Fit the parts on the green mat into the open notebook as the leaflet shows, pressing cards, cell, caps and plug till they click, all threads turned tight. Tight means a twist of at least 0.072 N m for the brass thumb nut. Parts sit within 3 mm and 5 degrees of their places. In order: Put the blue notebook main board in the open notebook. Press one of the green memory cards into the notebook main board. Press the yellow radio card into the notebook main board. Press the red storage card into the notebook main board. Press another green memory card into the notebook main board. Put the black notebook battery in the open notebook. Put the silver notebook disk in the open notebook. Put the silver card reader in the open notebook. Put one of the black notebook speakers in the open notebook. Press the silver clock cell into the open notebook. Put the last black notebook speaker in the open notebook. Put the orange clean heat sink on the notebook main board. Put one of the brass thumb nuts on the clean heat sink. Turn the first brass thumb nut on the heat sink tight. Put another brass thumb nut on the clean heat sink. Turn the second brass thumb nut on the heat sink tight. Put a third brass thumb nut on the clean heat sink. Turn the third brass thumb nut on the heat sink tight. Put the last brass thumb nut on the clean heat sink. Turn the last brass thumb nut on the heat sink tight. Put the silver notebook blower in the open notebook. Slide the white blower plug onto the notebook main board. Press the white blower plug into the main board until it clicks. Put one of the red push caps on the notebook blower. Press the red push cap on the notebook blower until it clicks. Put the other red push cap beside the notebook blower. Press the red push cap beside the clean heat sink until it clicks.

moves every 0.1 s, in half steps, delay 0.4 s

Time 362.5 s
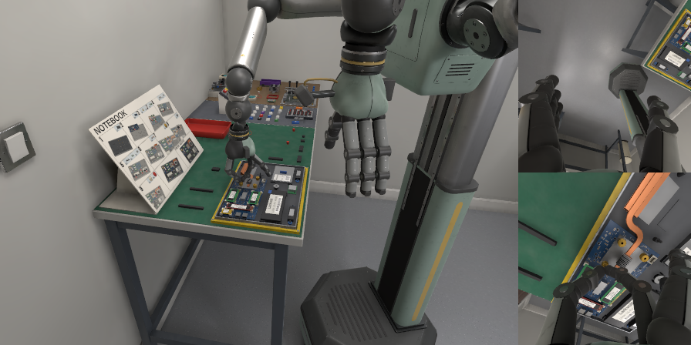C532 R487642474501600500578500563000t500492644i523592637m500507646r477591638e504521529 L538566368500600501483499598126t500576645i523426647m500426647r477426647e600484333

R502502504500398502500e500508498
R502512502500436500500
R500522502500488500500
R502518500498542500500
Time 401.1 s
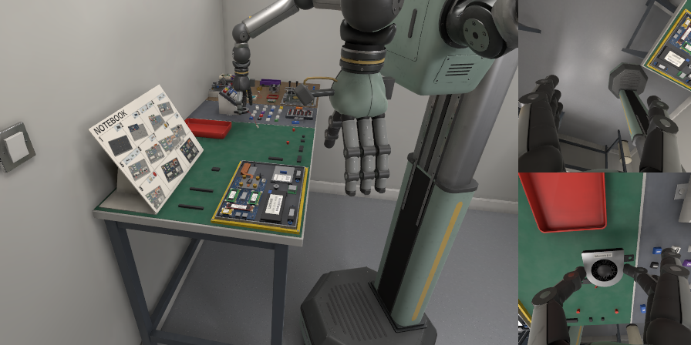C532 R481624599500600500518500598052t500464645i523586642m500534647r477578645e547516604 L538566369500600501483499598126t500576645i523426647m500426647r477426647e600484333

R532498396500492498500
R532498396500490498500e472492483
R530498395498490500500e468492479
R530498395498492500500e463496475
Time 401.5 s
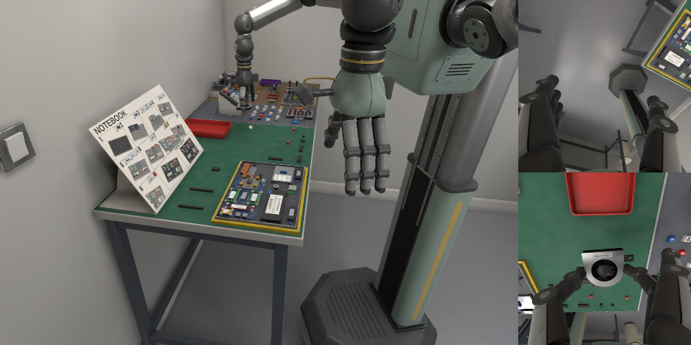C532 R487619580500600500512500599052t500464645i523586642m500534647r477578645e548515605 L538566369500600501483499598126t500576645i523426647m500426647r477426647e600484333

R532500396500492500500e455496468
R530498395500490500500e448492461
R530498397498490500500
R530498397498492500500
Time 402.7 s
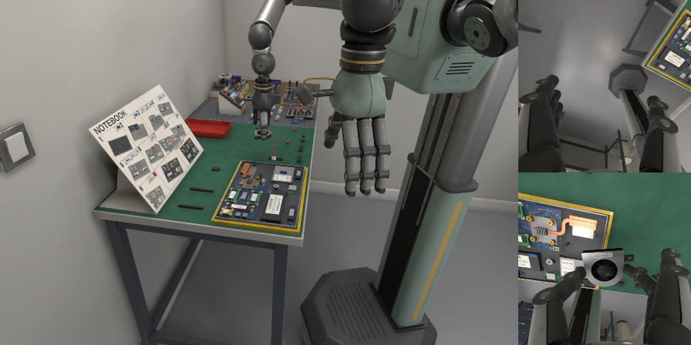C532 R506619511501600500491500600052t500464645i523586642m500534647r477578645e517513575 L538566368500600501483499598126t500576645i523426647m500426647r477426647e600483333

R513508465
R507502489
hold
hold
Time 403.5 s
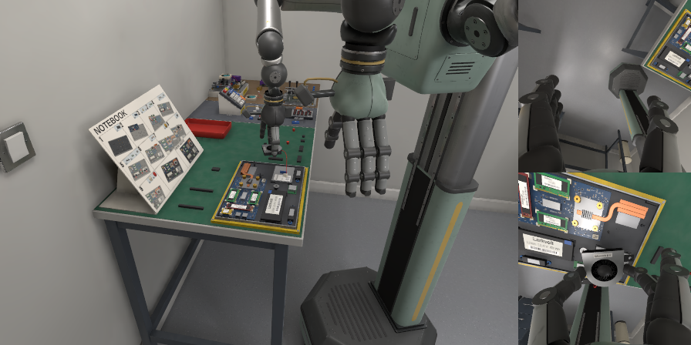C532 R512621490501600499486501599052t500464645i523586642m500534647r477577645e509516556 L538566368500600501483499598126t500576645i523426647m500426647r477426647e600483333

hold
hold
hold
hold
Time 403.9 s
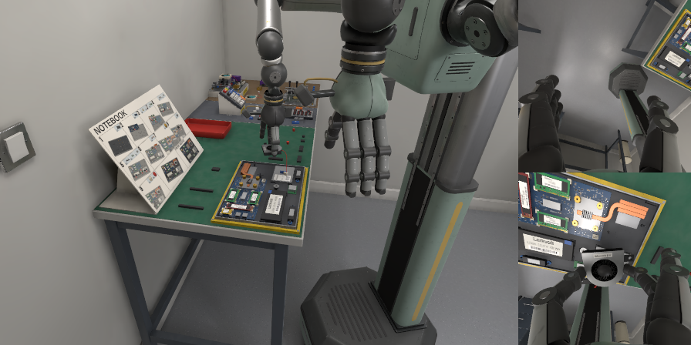C532 R512621490501600499486501599052t500464645i523586642m500534647r477577645e509516556 L538566368500600501483499598126t500576645i523426647m500426647r477426647e600484333

hold
hold
hold
hold
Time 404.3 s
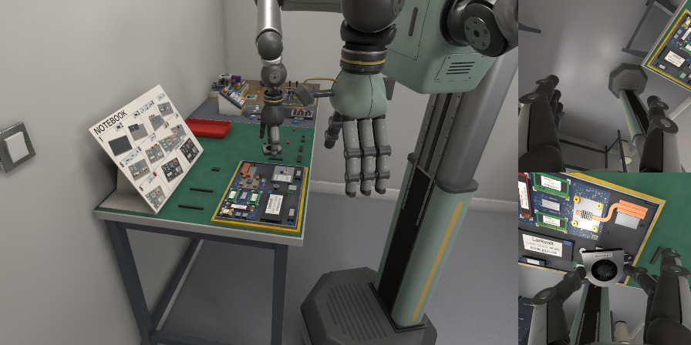C532 R512621490501600499486501599052t500464645i523586642m500534647r477577645e509516556 L538566368500600501483499598126t500576645i523426647m500426647r477426647e600484333

R500500498500484500500
R499502494500468500500
R499502490500464502500
R499502490500464502500e494490482
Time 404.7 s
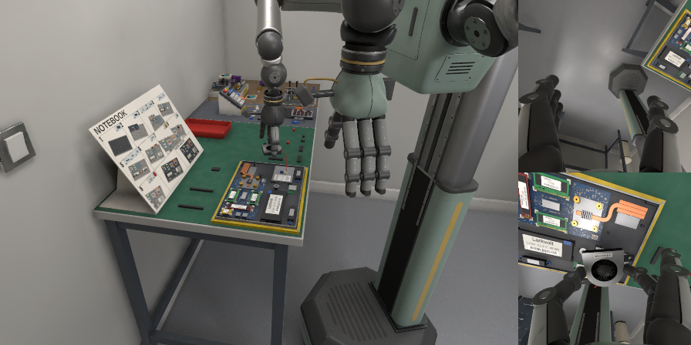C532 R512621490501600499486501599052t500464645i523586642m500534647r477577645e509516556 L538566368500600501483499598126t500576645i523426647m500426647r477426647e600484333

R501502492500464500500
R501500492500464500500
R499500492500464500500
R499502492500466500500
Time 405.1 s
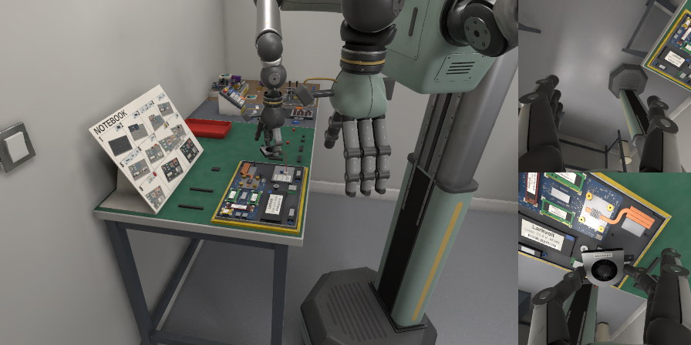C532 R512622488500600500461500592052t500464645i523586642m500534647r477577645e508515553 L538566368500600501483499598126t500576645i523426647m500426647r477426647e600484333

R499502492500466502500
R499504494500466502500
R498510498500476500500
R494518505498488500500
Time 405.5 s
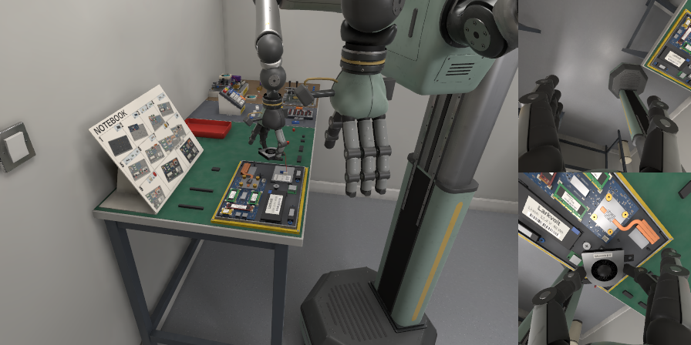C532 R511622486501600500438500578052t500464645i523586642m500534647r477577645e507514550 L538566368500600501483499598126t500576645i523426647m500426647r477426647e600484333

R490522517
R484522526500502500500
R483520528500506500500
R481518528500510500500
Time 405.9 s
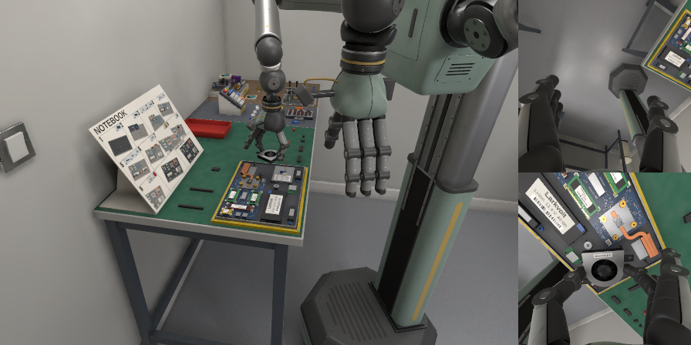C532 R510625485500600500424500565052t500464645i523586642m500534647r477577645e507515548 L538566368500600501483499598126t500576645i523426647m500426647r477426647e600484333

R481520530500512500500
R485518528500514500500
R488516523500520500500
R492514519500528502500
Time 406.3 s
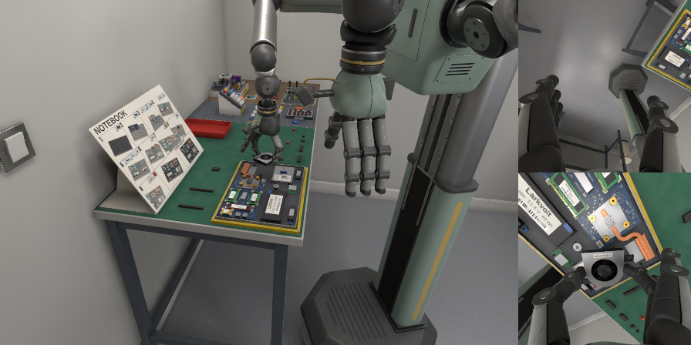C532 R506630490500600500427500568052t500464645i523586642m500534647r477577645e508517552 L538566368500600501483499598126t500576645i523426647m500426647r477426647e600484333

R494512517500534502500
R493510515500536500500
R493512515500536500500
R496512517500536500500
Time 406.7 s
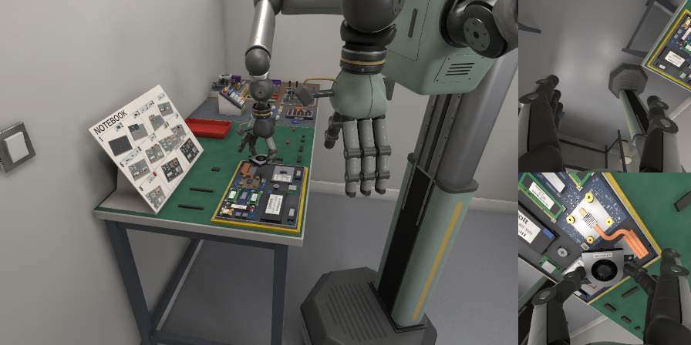C532 R503634495500600500438500578052t500464645i523586642m500534647r477577645e509520556 L538566368500600501483499598126t500576645i523426647m500426647r477426647e600484333

R495512515500536500500e503510506
R497510512500534500500e503508506
R499510510500534502500e503508506
R499510510500536502500
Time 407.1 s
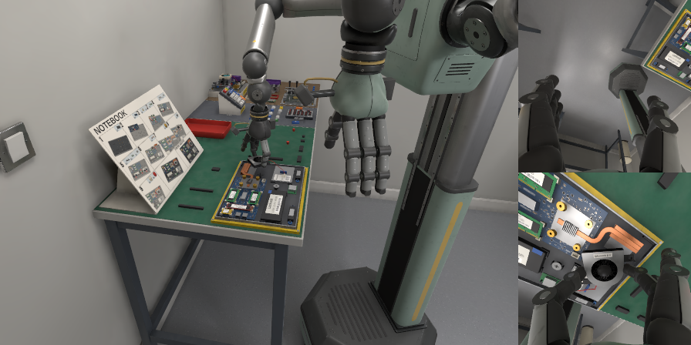C532 R501637498501600500462500593052t500464645i523586642m500534647r477577645e510523559 L538566368500600501483499598126t500576645i523426647m500426647r477426647e600484333

R501510508500536500500
R501510508498536500500
R501510508500534500500
R501510508500532500500
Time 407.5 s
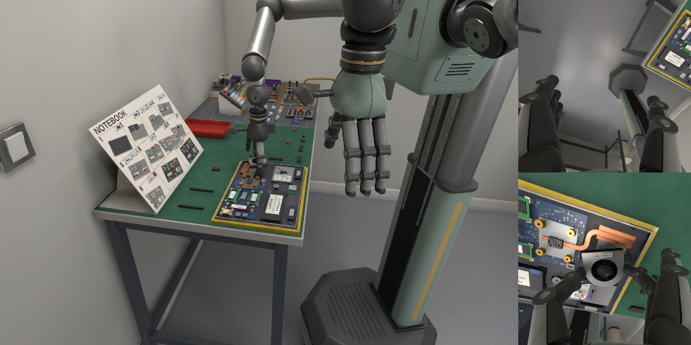C532 R500639500500600501489499599052t500464645i523586642m500534647r477577645e511525560 L538566368500600501483499598126t500576645i523426647m500426647r477426647e600484333

R501506506500520500500
hold
hold
hold
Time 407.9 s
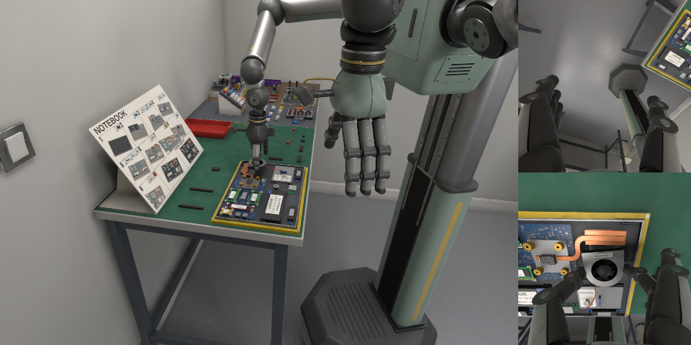C532 R500642502501600500515500599052t500464645i523586642m500534647r477577645e512528562 L538566368500600501483499598126t500576645i523426647m500426647r477426647e600484333

hold
hold
hold
hold
